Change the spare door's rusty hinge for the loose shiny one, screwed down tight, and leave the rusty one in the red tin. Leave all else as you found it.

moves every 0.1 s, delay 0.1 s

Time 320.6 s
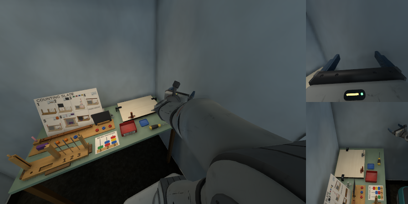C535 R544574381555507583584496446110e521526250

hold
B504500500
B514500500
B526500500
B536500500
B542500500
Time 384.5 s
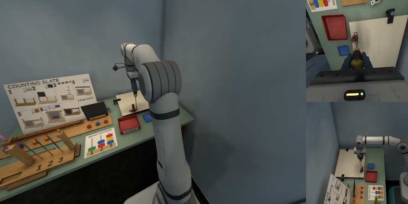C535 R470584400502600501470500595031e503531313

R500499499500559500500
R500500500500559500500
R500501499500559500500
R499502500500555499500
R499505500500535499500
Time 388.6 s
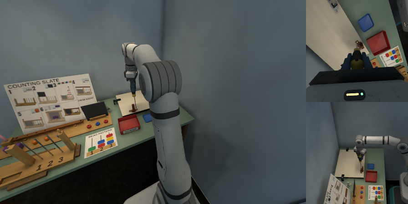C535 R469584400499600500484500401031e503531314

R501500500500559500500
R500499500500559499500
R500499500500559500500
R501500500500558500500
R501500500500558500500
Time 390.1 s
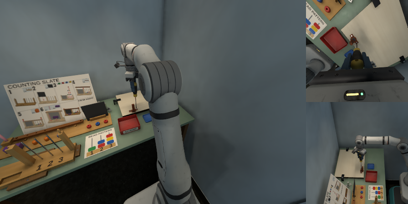C535 R470584400501600500523500597031e503531313

R500502500500555500500
R500505500500535500500
R500508500500514500500
hold
R500504500
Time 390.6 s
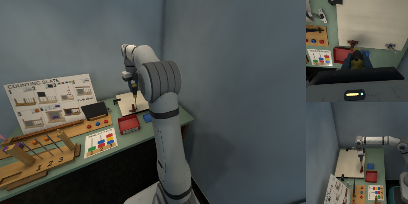C535 R470586400501600499583500556032e503531314

hold
hold
R500504501500476500500
R500504501500452500500
R500504501500441500500
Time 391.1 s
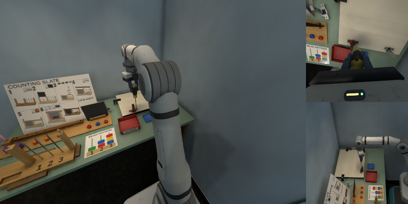C535 R470586400501600499561500580031e503531314

R500504501500440500500
R500504502500440500500
R500504502500440500500
R500504502500440500500
R500504501501440501500
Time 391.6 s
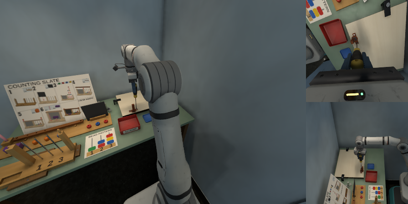C535 R470586400501600500469500595031e503531314

R500504502501440501500
R500504502500440500500
R499504502500440500500
R500504501501440501500
R499504501501440501500
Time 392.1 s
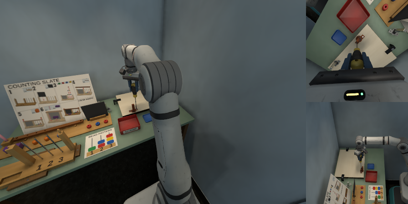C535 R470586400500600501402500519031e503531314

R499504502501440500500
R499504502501440500500
R499504501501440501500
R499504501501440501500
R499504501501440501500
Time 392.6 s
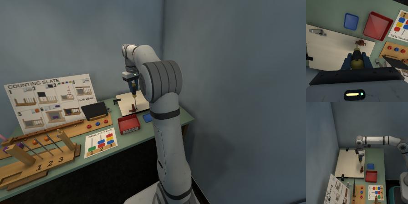C535 R469586400499600500445500416031e503531314

R499504501500440501500
R499504501500440501500
R499504501501440501500
R500503500501444501500
R500499501500464501500
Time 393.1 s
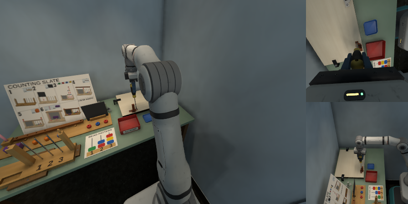C535 R469586400500600499545499411031e503531314

R499495501500489501500
R499494501501520501500
R500495500501545500500
R501498500500556500500
R500500501500558500500
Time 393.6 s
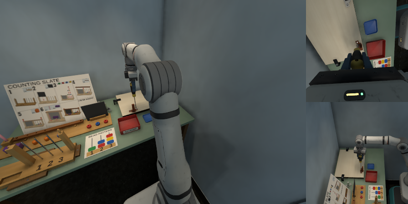C535 R469584400498600500506500400031e503531314

R500499500500559499500
R501500500500559499500
R501500500500559500500
R501499500500559500500
R500499500500559500500
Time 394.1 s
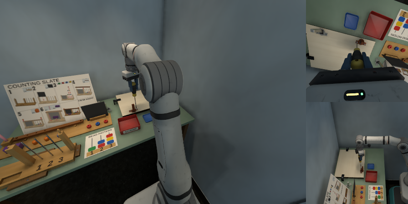C535 R470584401499600501415500447031e503531313

R500500500500558500500
R501500500500558500500
R501499500500559500500
R500499500500559500500
R500500499500559500500
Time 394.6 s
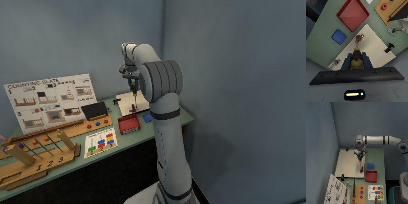C535 R470584401500600502413499549031e503531313

R500500499500559500500
R501500499500559499500
R500499499500559499500
R500500500500558500500
R500500499500558500500
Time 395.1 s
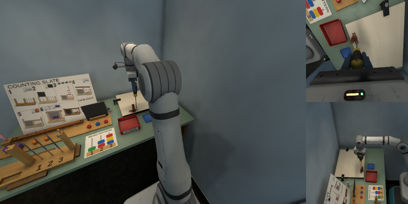C535 R470584400502600501491500600031e503531313

R500500499500559500500
R500500500500559500500
R500501500500555500500
R500505500500535500500
R500508499500514499500
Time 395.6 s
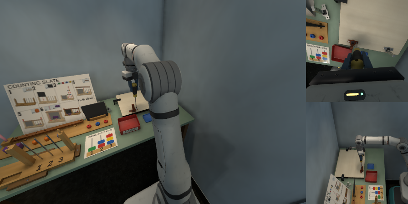C535 R470585400501600499581500558031e503531314

R500506500
R500504500500500500500
R500504501
hold
R500504501500495500500
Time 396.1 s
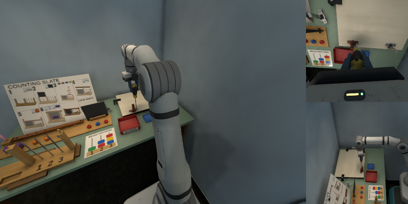C535 R470586400501600499583500556031e503531314

R500504501500475500500
R500504501500454500500
R500504501500443500500
R500504501500441500500
R500504501500440500500
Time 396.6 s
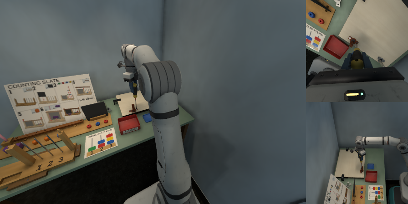C535 R470586400501600500522500598031e503531314

R500504501500440500500
R500504502500440500500
R500504502500440500500
R500504502500440501500
R500504501501440501500
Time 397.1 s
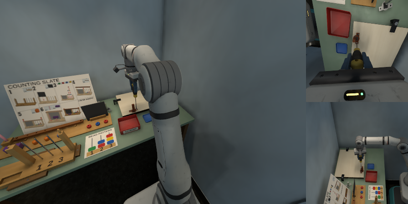C535 R470586400501600500432500574031e503531314

R500504501501440500500
R499504502501440500500
R499504502501440500500
R499504502501440501500
R499504501501440501500
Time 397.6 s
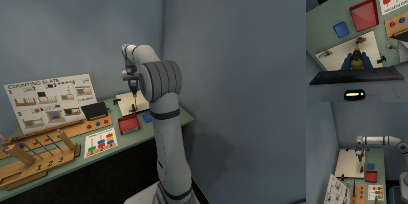C535 R470585400500600501406500466031e503531314

R499504502501440501500
R499504501501440501500
R499504501501440501500
R499504501501440501500
R499504501501440501500
